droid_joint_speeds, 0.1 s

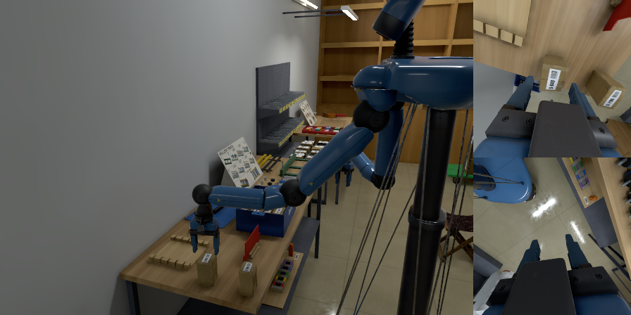R joints 42 -7 121 0 -113 -117, 303 -415 987, 1 -1 -100, 97 -25 1, 53. L joints 30 37 60 0 -97 -102, 572 496 989, 0 0 -100, -95 -31 0, 73. Torso joints 817. Base. Camera -124 1406 1700, 49 -82 -30, -86 -51 -2

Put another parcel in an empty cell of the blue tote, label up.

[0.01, 0.00, -0.01, 0.00, 0.00, -0.01, 0.44, 0.00, -0.02, -0.20, -0.01, 0.22, 0.01, 0.22, 0.000, 0.000, 0.000, 0.00]
